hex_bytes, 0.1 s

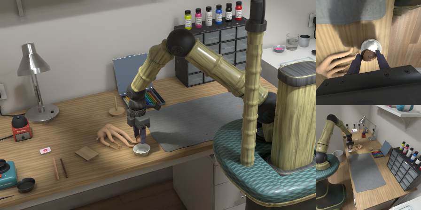R -129 978 1425, -1 100 0, 52 0 -86, 43. Camera 1050, -3 50 87, 100 6 0

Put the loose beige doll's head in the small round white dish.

7FD81684D7F58067FFA35
